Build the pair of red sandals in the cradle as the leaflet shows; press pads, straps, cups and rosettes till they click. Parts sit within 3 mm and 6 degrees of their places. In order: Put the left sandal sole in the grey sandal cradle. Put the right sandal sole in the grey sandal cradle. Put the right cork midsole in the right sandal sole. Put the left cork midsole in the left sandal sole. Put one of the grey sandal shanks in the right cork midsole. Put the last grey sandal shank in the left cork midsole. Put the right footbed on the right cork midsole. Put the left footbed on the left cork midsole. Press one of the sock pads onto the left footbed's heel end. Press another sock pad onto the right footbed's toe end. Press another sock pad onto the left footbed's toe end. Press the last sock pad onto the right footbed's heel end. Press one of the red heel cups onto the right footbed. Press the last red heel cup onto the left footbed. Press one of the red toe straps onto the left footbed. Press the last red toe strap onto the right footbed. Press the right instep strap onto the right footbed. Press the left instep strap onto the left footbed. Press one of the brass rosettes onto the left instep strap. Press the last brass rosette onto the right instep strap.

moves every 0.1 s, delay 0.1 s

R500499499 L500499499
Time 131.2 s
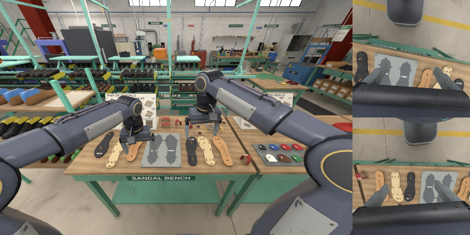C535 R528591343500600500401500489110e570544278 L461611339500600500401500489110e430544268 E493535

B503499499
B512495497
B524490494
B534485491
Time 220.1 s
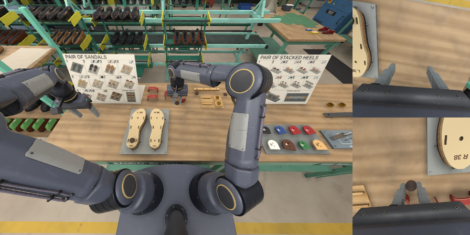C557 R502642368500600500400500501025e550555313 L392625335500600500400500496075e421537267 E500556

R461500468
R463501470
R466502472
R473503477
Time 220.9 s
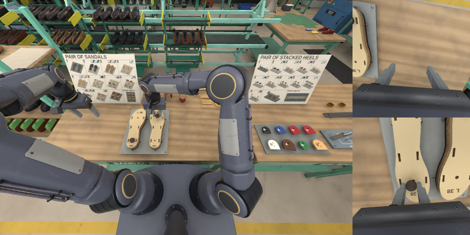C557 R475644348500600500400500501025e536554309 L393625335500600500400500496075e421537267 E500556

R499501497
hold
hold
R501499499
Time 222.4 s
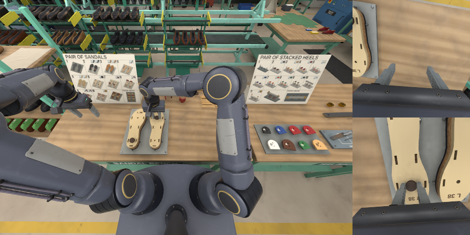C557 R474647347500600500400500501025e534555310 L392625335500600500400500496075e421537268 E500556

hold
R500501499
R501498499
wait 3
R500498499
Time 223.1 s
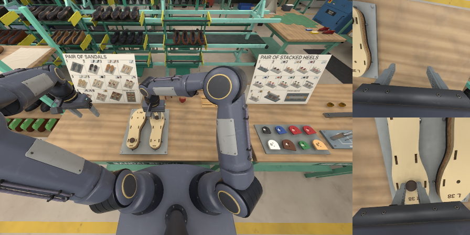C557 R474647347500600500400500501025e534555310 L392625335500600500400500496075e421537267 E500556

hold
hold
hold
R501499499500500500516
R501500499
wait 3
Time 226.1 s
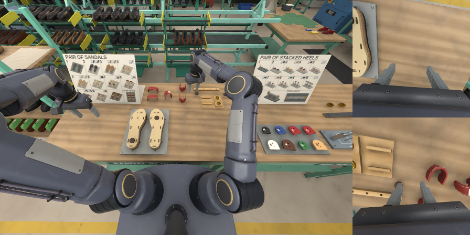C557 R533644399499600499403499476041e560573326 L392625335500600500400500496075e421537267 E500556

R515504512
R509503507
R505501503
R503501501
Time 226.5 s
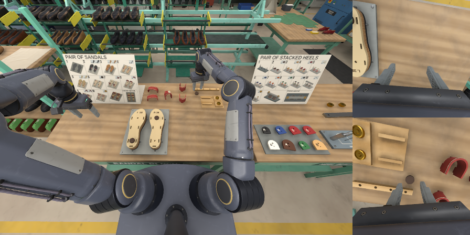C557 R540646405500600500403500475041e559580330 L392625335500600500400500496075e420537267 E500556

R502501500
hold
hold
R500502499
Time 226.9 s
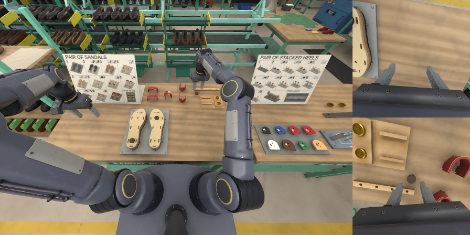C557 R540646406500600500403500476041e559581330 L392625335500600500400500496075e420537267 E500556

R501507499500499501500
R501514499
R501518498
R500517499
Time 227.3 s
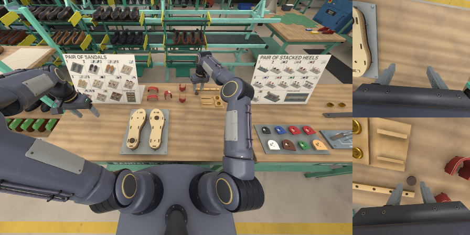C557 R540651406499600500403499475041e560582330 L392625335500600500400500496075e420537267 E500556

R500513499
R500510499
R501507498
hold
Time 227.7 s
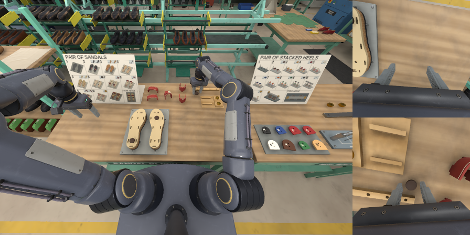C557 R540657406500600500403499475041e560584331 L392625335500600500400500496075e421537267 E500556

hold
hold
R500499499500500500460
R500499499500500500460
R501500499500500500460
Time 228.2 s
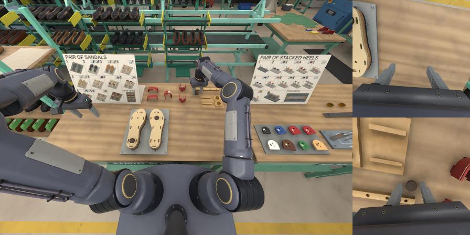C557 R540657406500600500403500475040e560584331 L392625335500600500400500496075e420537267 E500556

R501499499500500500467
hold
hold
R500497499
R500493499
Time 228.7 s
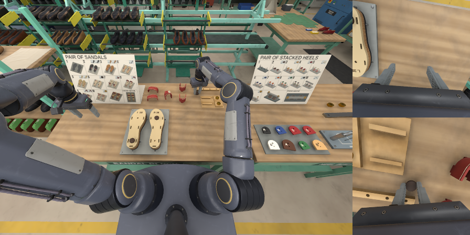C557 R540657406500600500403500475025e560584331 L392625335500600500400500496075e420537267 E500556

R501486499
R501479499
R500479499
R500484498
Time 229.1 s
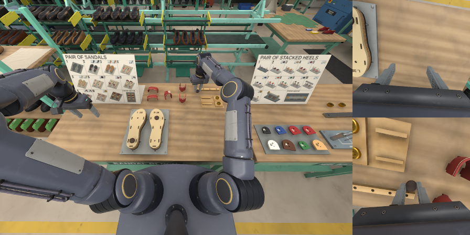C557 R540650406500600500403500475025e560582331 L392625335500600500400500496075e420537267 E500556

R501490499
hold
hold
hold
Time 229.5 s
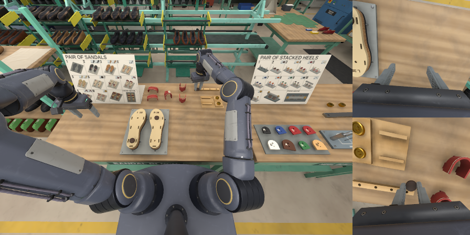C557 R540647406500600500403499475025e559581330 L392625335500600500400500496075e420537267 E500556

hold
R496498495
R489496491
R479493485
R469492479e496484492
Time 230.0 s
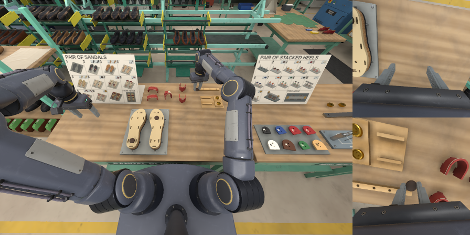C557 R538646405500600500403500475025e559579329 L392625335500600500400500496075e420537267 E500556

R461493474e494483491
R457494472
R456494471
R456496471
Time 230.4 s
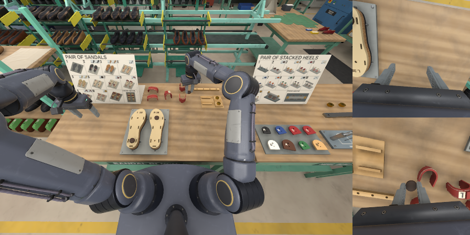C557 R522644395500600500403500475025e556571325 L392625335500600500400500496075e420537267 E500556

R455496470
R457497471
R456497470
R456497470
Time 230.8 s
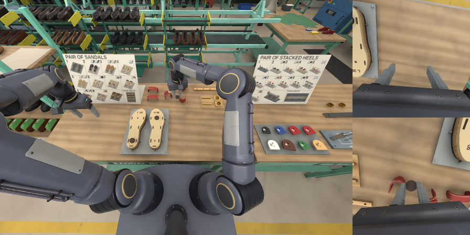C557 R502642382500600500403500475025e548565321 L392625335500600500400500496075e421537267 E500556

R455498470
R456498471
R457499471
R456499470e474503495
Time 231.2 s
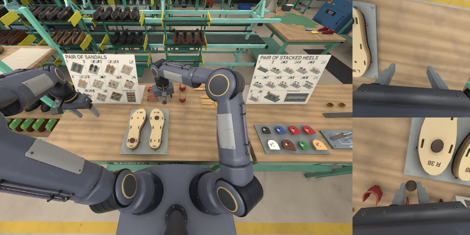C557 R482642370500600500403500475025e538563318 L392625335500600500400500496075e421537267 E500556

R457499471e473505494
R456501471e471506493
R458502472e471507493
R462503474
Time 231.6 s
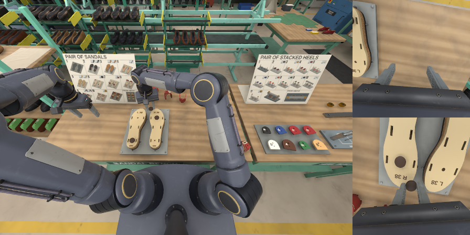C557 R462642357500600500403500475025e525564315 L393625335500600500400500496075e421537267 E500556

R470503479
R478503485
R487503491
R493502494
